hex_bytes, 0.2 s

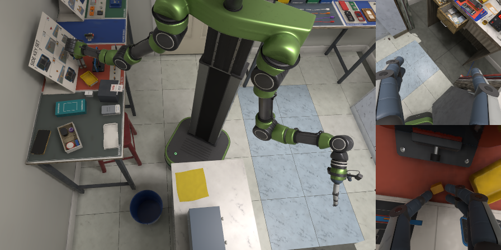R -606 1306 1106, 1 100 0, 34 0 -94, 25, tips 0 -21 145, 12 21 147, -12 21 147. L 763 1084 254, 46 77 -45, -63 -7 -77, 126, tips 0 75 145, 12 -74 147, -12 -74 147. Base. Camera 1332, 6 89 46, 100 -6 0

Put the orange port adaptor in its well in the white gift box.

7FB801818800800800D598007F07FA80081F7FB8008207FB800800800800800800000800800800800800800800800800800800800
